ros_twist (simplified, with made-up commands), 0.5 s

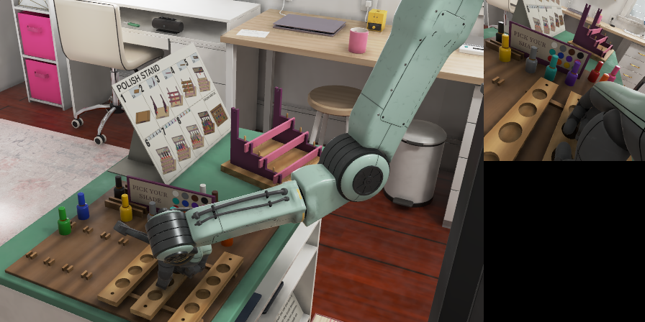R 552 -22 21, 24 -14 -96, -49 -87 1, 5, tips 22 39 128, 24 75 130, 8 52 90, -13 48 80. Base. Camera 480 900 803, -6 -87 -48, -100 6 2

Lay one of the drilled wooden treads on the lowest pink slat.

twist: {linear: {x: 0.001, y: 0.001, z: 0.000}, angular: {x: 0.00, y: 0.00, z: 0.00}}
gripper: {position: 0.000}
thumb: {thumb_x: 0.000, thumb_y: 0.005, thumb_z: 0.000}
index: {index_x: 0.001, index_y: -0.011, index_z: 0.001}
middle: {middle_x: 0.000, middle_y: 0.000, middle_z: 0.000}
ring: {ring_x: 0.000, ring_y: 0.000, ring_z: 0.000}
cmd_vel: {linear: {x: 0.000, y: 0.000}, angular: {z: 0.000}}
